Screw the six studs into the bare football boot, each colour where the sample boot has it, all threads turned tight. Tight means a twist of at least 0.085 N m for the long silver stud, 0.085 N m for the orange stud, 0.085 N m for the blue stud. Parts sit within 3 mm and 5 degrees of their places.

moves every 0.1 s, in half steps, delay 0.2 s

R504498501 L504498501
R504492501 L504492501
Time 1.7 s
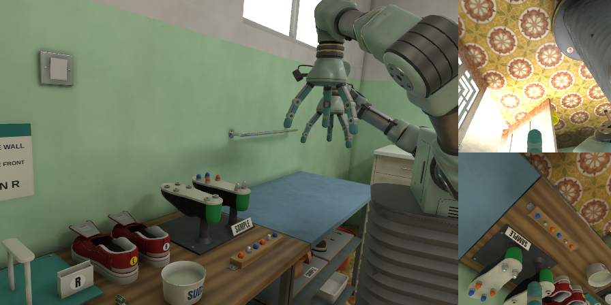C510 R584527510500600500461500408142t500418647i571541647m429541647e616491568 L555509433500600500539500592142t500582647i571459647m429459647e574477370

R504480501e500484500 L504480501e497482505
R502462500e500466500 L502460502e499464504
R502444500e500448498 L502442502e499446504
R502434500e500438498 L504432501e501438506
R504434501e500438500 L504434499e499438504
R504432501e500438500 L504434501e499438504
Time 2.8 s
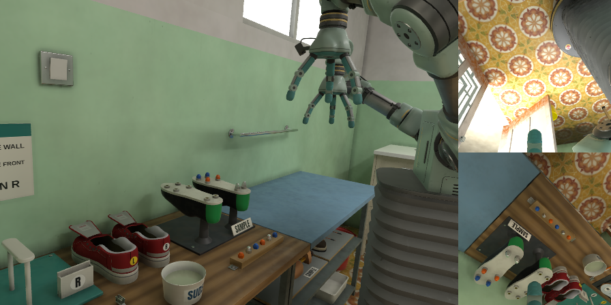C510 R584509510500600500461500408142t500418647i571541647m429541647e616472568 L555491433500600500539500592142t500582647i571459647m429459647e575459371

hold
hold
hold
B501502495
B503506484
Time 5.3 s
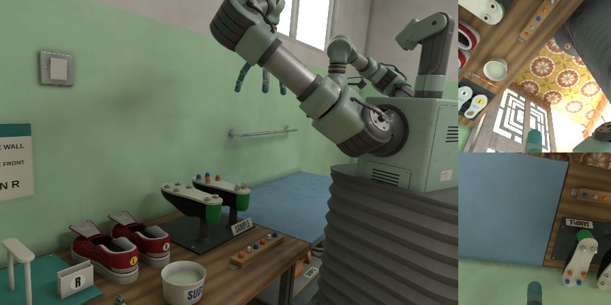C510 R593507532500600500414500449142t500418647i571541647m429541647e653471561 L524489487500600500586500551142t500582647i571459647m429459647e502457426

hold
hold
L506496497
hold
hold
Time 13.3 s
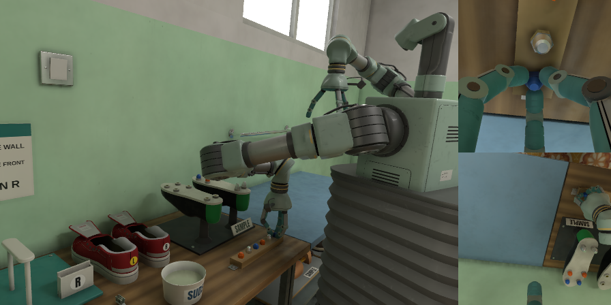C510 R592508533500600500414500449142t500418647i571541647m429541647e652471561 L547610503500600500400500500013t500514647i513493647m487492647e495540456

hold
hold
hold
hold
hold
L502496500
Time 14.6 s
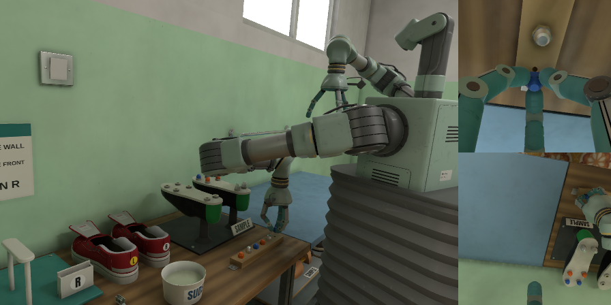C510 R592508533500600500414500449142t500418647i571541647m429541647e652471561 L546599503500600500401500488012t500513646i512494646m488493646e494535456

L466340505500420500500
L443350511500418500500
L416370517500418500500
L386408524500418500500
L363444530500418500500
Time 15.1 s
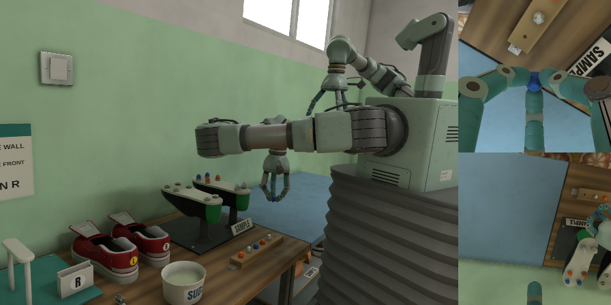C510 R592508533500600500414500449142t500418647i571541647m429541647e652471561 L540573504500600500417500444012t500513646i512494646m488493646e490521454

L347472532500418500500
L340488535500418500500i489505494m509506495
L338494536500418502500
L337496534500418502500
L337498534500418502500
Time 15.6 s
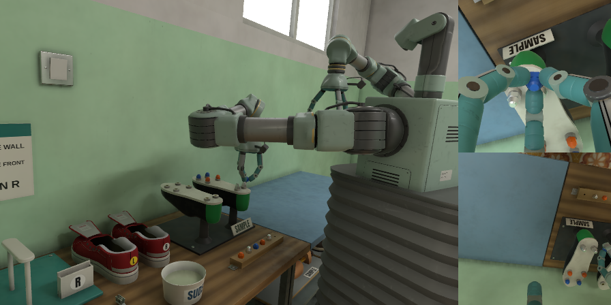C510 R592508533500600500414500449142t500418647i571541647m429541647e652471561 L512563511501600500459500409012t500513646i512493646m488493646e487517446

L337498534500418502500
L340498535500418502500
L343498535500418502500
L357498531500418502500
L377498527501418504500
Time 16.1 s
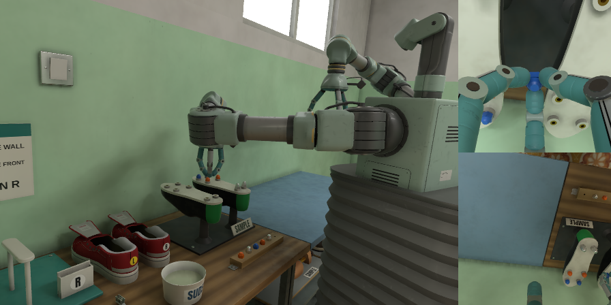C510 R592508533500600500414500449142t500418647i571541647m429541647e652471561 L480563518501600500514500401012t500513646i512493646m487493646e488515450

L408498521499418504500
L437496514499424504500
L467496507500446502500
L486496502500470502500
hold
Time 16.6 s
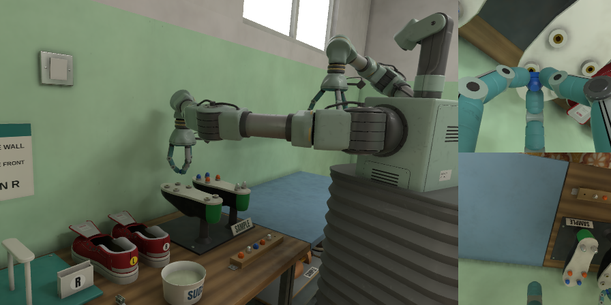C510 R592508533500600500414500449142t500418647i571541647m429541647e652471561 L459563523501600499563499422012t500513646i512493646m487493646e493513462

hold
hold
hold
hold
hold
L506496499
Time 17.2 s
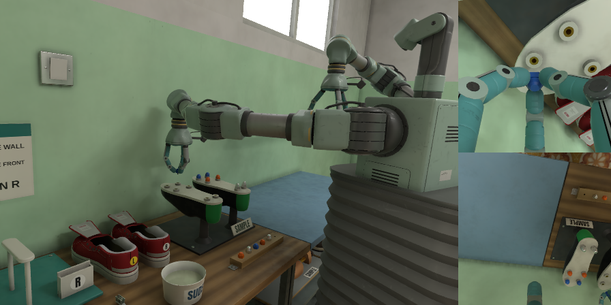C510 R592508533500600500414500449142t500418647i571541647m429541647e652471561 L457563523500600500569500428012t500513646i512493646m487493646e493513462

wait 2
L506500499500498500500
L506518499500494500500
L506536499500488500500
L506542497500484500500t500492496i490506495m510505495
L506536497500484500500
L504524497500488502500
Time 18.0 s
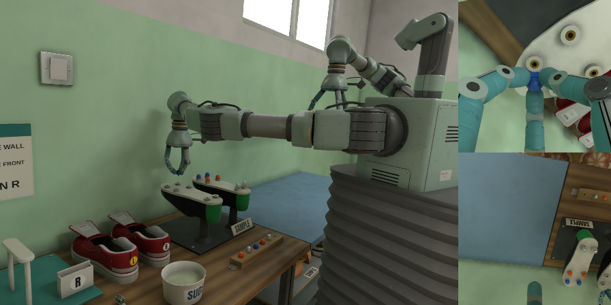C510 R592508533500600500414500449142t500418647i571541647m429541647e652471561 L458567523500600500572500431012t500513646i512493646m487493646e493516462

L504516497
L504508497500502500500
L506504499500518500500
L506502499500556500500
L506502499500598500500
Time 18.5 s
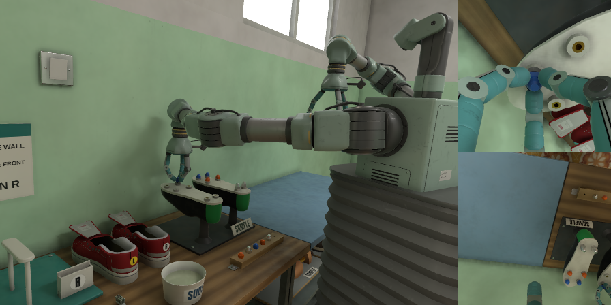C510 R592508533500600500414500449142t500418647i571541647m429541647e652471561 L458572523500600500575500433011t500512645i512493646m488492646e493518462

L506500499500630500500
L506500499500648500500
L506500501500654500500
L506500501500656500500t500495498i491508494m512506494
L506500501500656500500
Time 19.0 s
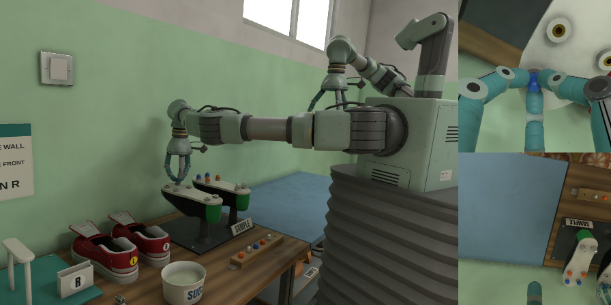C510 R592508533500600500414500449142t500418647i571541647m429541647e652471561 L458572523500600500517500401011t500512645i511492646m486492647e493516461

L508500501500656500500
L508500499500658498500
L508500499500658498500
L508500499500658498500t500492497i492505495m513504494
L508500499500656498500
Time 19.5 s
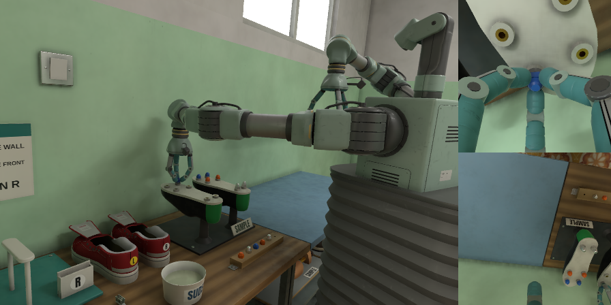C510 R592508533500600500414500449142t500418647i571541647m429541647e652471561 L458572523499600500424499435011t500514646i511494646m487494647e492513461

L508500499500656500500
L510500498500656498500
L510500498500658498500
L510500498500658498500
L508500497500658498500
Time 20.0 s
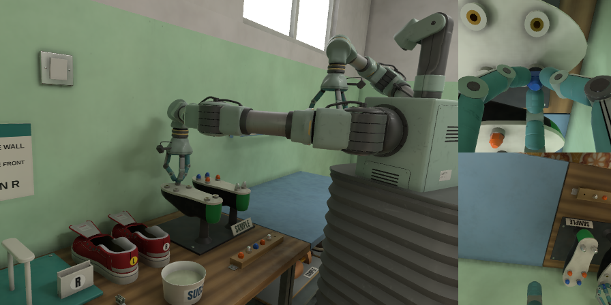C510 R592508533500600500414500449142t500418647i571541647m429541647e653471561 L458572523499600500409500542011t500514646i512494646m488493646e492510461

L508500497500658498500i489504494m510505494
L508500497500656498500
L508500497500656500500
L508500497500656500500
L508500497500658500500
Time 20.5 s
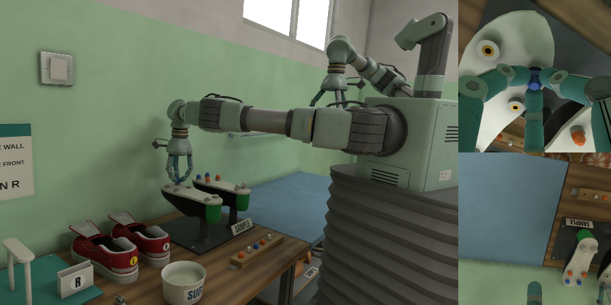C510 R592508533500600500414500449142t500418647i571541647m429541647e653471561 L458572523500600500489500599011t500513646i513494646m489493646e492508461

L508500497500658498500
L508500497498656498500
L506500497498656500500t500494497m509507494
L506500497500656500500
L506500497500658500500
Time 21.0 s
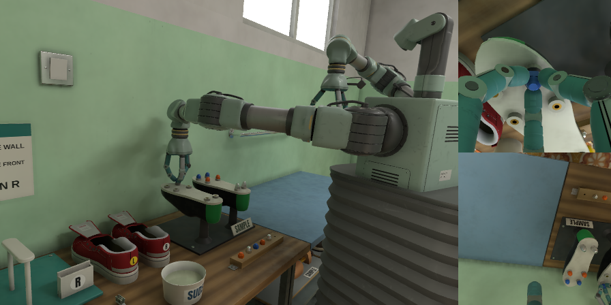C510 R592508533500600500414500449142t500418647i571541647m429541647e652471561 L458572523500600500574500568011t500512646i513493646m489492646e493506461

L506500497500650500500
L506500497500610500500
L506500497500566500500
hold
hold
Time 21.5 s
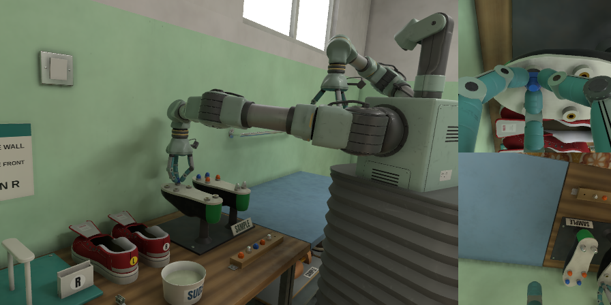C510 R592508533500600500414500449142t500418647i571541647m429541647e652471561 L458572523500600500598500479011t500512645i512492646m488492646e493505461

hold
hold
L504500497498494500500t500496499i492505496m508506496
L504500497498478500500t500499500i497502499m503502499
L504500497498440500500t500501500i501500500m499500500
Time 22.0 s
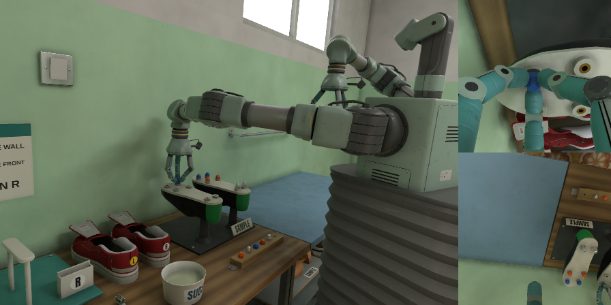C510 R592508533500600500414500449142t500418647i571541647m429541647e652471561 L458572523500600500597500475012t500512645i512492646m487492646e493505461

L504500497500400500500t500502500i502499500m498499500
L504500497500368500500t500503500i503498500m497499500
L503498495500352500500t500504500i503497500m496499500e501516506
L506496497500348500500
L506496497500346500500m499499499
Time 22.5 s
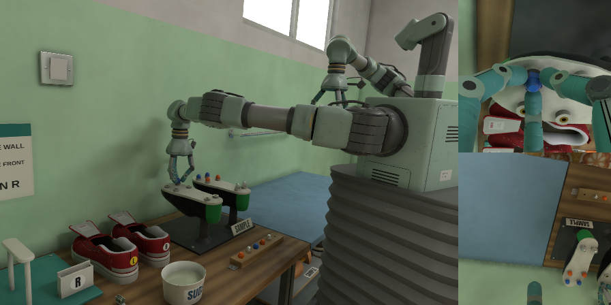C510 R592508533500600500414500449142t500418647i571541647m429541647e652471561 L458573523500600500593500536019t500516646i516491647m485490647e493506462

L506496497500346502500t500502500m499500500
L506496497498344500500t500502500i501500500
L504496497500344500500
L504496497500344500500t500502501
L504496499500344502500
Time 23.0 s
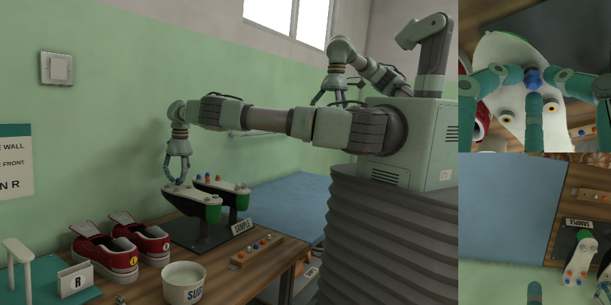C510 R592508533500600500414500449142t500418647i571541647m429541647e652471561 L458572523501600500517500598024t500519646i517489646m483490647e492508461

L504496497498344500500
L506496499500344500500
L506498499500344500500
L506496499500344500500
Re498502500 L504496497500344500500e504520512
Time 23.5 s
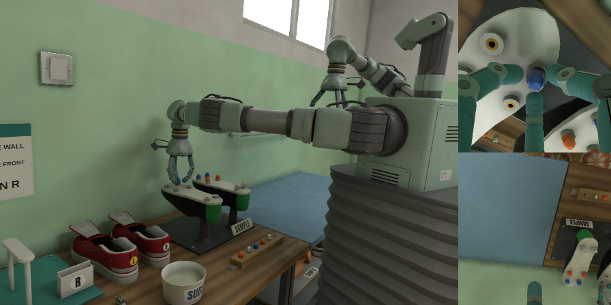C510 R592508533500600500414500449142t500418647i571541647m429541647e652471561 L458572523500600500431500572025t500520647i517489646m482490647e492510460

L504496497500344500500
L504498497500346500500
L504496499498346500500
L504496499498344500500
L504496499500344500500
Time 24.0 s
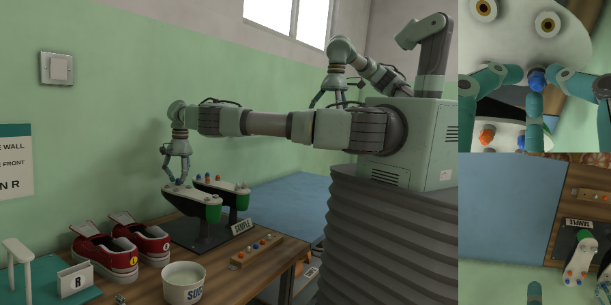C510 R592508533500600500414500449142t500418647i571541647m429541647e652471561 L458572523500600500405500468025t500520647i517489646m482490647e492513460

L504496499500344500500
L504498497500344500500
L504498497500344500500
L504496499500346500500
L504496499500352500500
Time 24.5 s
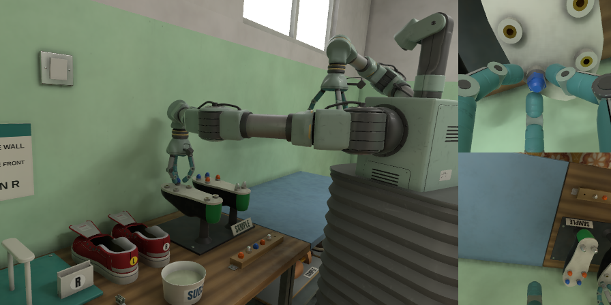C510 R592508533500600500414500449142t500418647i571541647m429541647e652471561 L458573523500600500480500402025t500520647i517489646m482490647e492515461

L504496499500390500500
hold
hold
hold
hold
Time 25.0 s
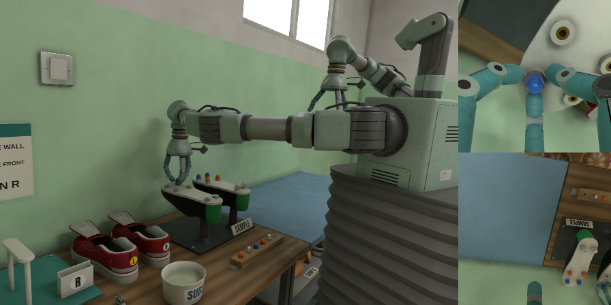C510 R592508533500600500414500449142t500418647i571541647m429541647e652471561 L458572523500600500545500411025t500520647i517489646m482490647e493517461

hold
L504496497500506500500t500496500i497502500m504502500
L504496497500514500500t500495500i496503500m504503500
L504496497500528500500t500495500m504503500
L504496499500546502500t500495500i496503500m505503500
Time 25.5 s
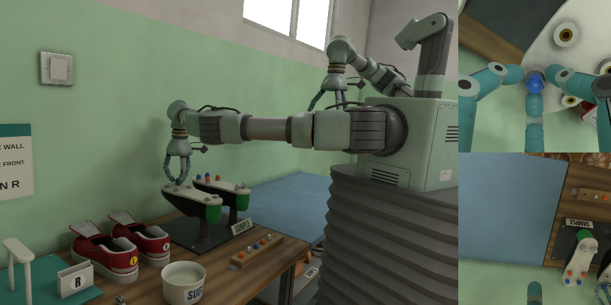C510 R592508533500600500414500449142t500418647i571541647m429541647e652471561 L458573523500600500545500410020t500518647i516491647m485491647e493517461

L504496499500582502500t500495500i496503500m500500499
L506496499500616500500t500495500i496502500m500500499
L506498499500642500500t500498499i499500500m503501499
L504498499500654500500t500495497i496503497m509504497
L504498499500658500500t500492495i492506494m514507494
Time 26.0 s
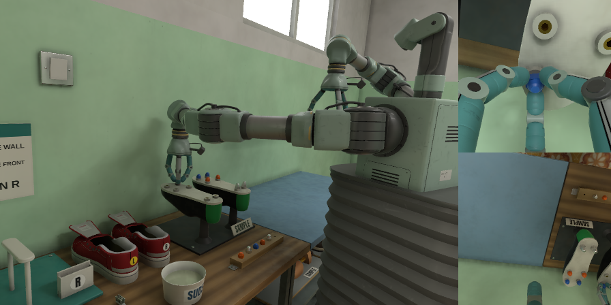C510 R592508532500600500414500449142t500418647i571541647m429541647e652471561 L458572523500600500491500400014t500514648i512492647m484492647e492515461

L504498499500660500500t500489494i489508493m516508492
L506496499500662500500i489506494
L506496497500662500500m513507493
L506496497500662500500
L506496499500662500500
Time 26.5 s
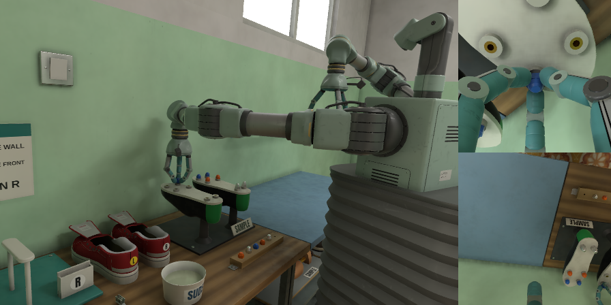C510 R592508533500600500414500449142t500418647i571541647m429541647e652471561 L458573523500600500405500470011t500514647i511494646m487493647e492512461

L508496499500662500500
L508496499502662500500
L508496499502662500500
L508496499500662498500
L508496499500662500500
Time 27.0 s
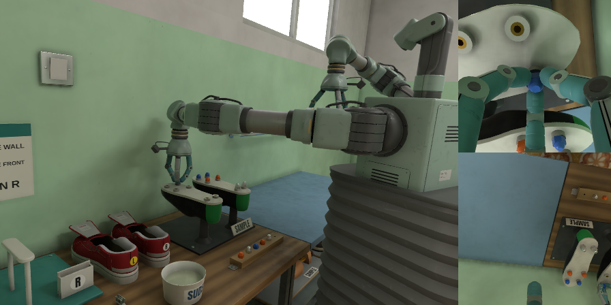C510 R592508533500600500414500449142t500418647i571541647m429541647e652471561 L457573523500600500421500562011t500514647i511494646m487494647e492510460

L508496499500662500500
L508496499500662500500
L508496497500662500500
L508496497500662500500m511508494
L508496497500662500500
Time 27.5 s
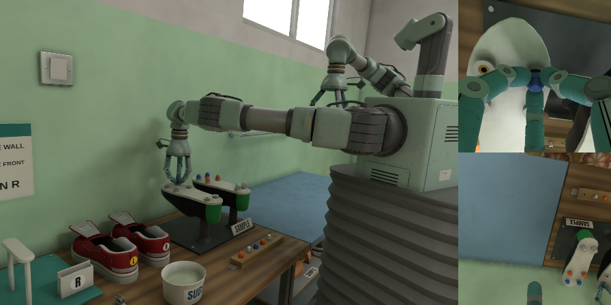C510 R592508533500600500414500449142t500418647i571541647m429541647e653471561 L457573523500600500517500599011t500514647i512494646m488493646e492508461

L508496497500662500500
L508496497500662500500e504502515
L508496497500662500500e504504515
L506496497498654500500t500489495i488506493m510509493e507506517
L506496497498614500500
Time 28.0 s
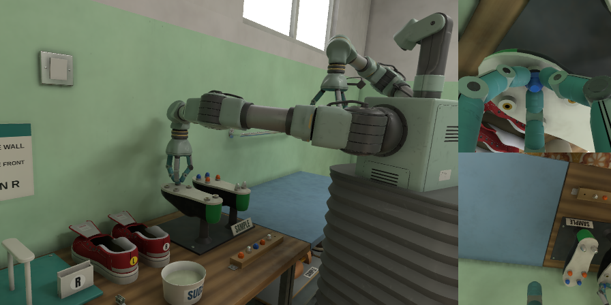C510 R592508533500600500414500449142t500418647i571541647m429541647e653471561 L457573523500600500595500531011t500513646i512494646m488493647e492506461

L506496497500568500500
hold
hold
hold
hold
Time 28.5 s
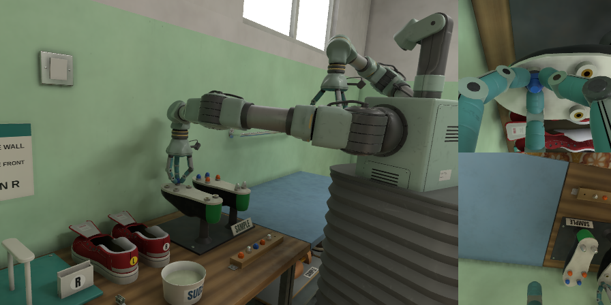C510 R592508533500600500414500449142t500418647i571541647m429541647e652471561 L458573524500600500598500481011t500513646i511493646m487493647e492507461

L505496495498492500500t500492496i491505495m509508495
L505496495498478500500t500497499i497502499m503503499
L505496495498438500500t500501500i501500500m499500500
L505496495500396500500t500502500i502499500m498499500
L505496495500364500500t500503500i502498500m497499500
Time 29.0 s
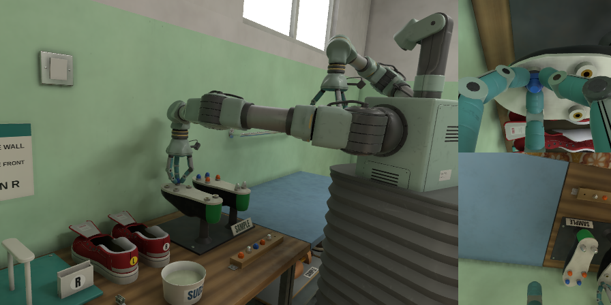C510 R592508533500600500414500449142t500418647i571541647m429541647e652471561 L458573523500600500600500497014t500514647i513493647m486492647e493507461

L503496495500350500500t500504500i502497500m496498500
L504498497500346500500t500505500i503497500m496498500
L504498497500344500500i503497499m498499500
L506496497500342500500i502498500
L504496497500342500500t500501500i501499500
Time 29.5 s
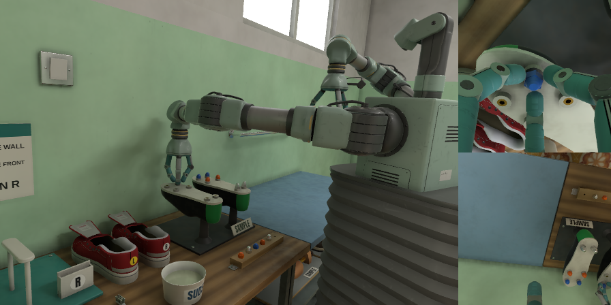C510 R592508533500600500414500449142t500418647i571541647m429541647e652471561 L458573523500600500565500576024t500519647i517490647m482490647e492508461

L506496497500342500500
L504496499500342500500i500501500
L504496499498342500500
L504496499498342500500
L506496499498342500500
